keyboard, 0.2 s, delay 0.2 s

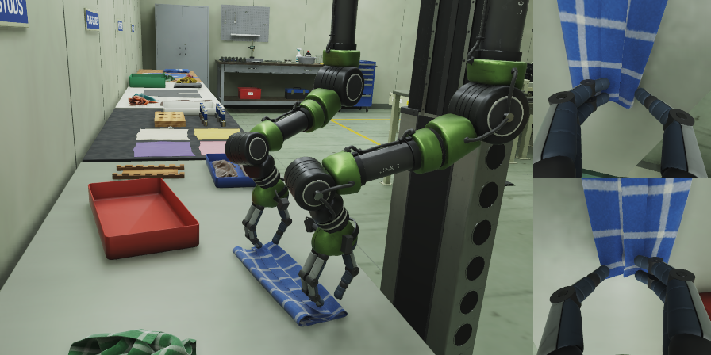R 17 461 1030, -5 100 -2, -88 -5 -47, 34, tips 0 -26 146, 12 25 147, -12 25 146. L 134 462 789, -5 100 -2, 88 5 47, 34, tips 0 26 146, 12 -25 147, -12 -25 147. Base. Camera 1316, 1 29 96, 100 -4 0

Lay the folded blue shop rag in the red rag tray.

R> d5 r1 w3 x1 L> d6 w3
